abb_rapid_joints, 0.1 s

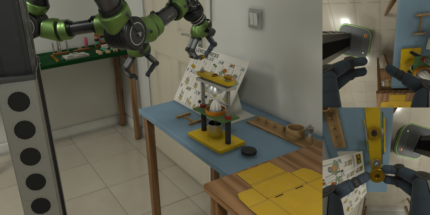R joints -41 23 80 -15 -66 -157, 548 145 331, 0 0 -100, -94 -33 0, 21, tips 0 -19 129, 12 18 130, -12 20 130. L joints -27 -34 130 -24 -64 -141, 302 155 283, 0 0 -100, 99 13 0, 34, tips 0 27 130, 12 -25 131, -12 -25 131. Torso joints 837. Base. Camera 59 -1288 732, 20 91 -37, 97 -24 -7
T_ROB_R: MoveAbsJ [-40.5,23.5,80.2,-14.8,-66.2,-157.2], vmax, fine, tool0;
T_ROB_R: g_MoveTo 21.1;
T_ROB_R: Set_thumb [0.0,-19.2,129.0];
T_ROB_R: Set_index [11.5,18.5,130.4];
T_ROB_R: Set_middle [-11.5,19.5,130.4];
T_ROB_L: MoveAbsJ [-26.9,-33.6,129.9,-24.1,-63.6,-141.4], vmax, fine, tool0;
T_ROB_L: g_MoveTo 34.3;
T_ROB_L: Set_thumb [0.0,26.5,129.6];
T_ROB_L: Set_index [11.5,-24.7,130.7];
T_ROB_L: Set_middle [-11.5,-25.0,130.5];
Set_torso [837.3];
Set_base [0.0,0.0,0.0];

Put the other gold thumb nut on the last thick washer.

T_ROB_R: MoveAbsJ [-40.3,23.5,79.7,-14.3,-66.0,-157.3], vmax, fine, tool0;
T_ROB_R: g_MoveTo 6.3;
T_ROB_R: Set_thumb [0.0,-14.8,126.6];
T_ROB_R: Set_index [11.5,15.4,128.8];
T_ROB_R: Set_middle [-11.5,15.1,128.5];
T_ROB_L: g_MoveTo 34.1;
T_ROB_L: Set_thumb [0.0,26.5,129.7];
T_ROB_L: Set_index [11.5,-24.6,130.1];
T_ROB_L: Set_middle [-11.5,-24.8,130.5];
Set_base [-0.1,-0.2,0.0];
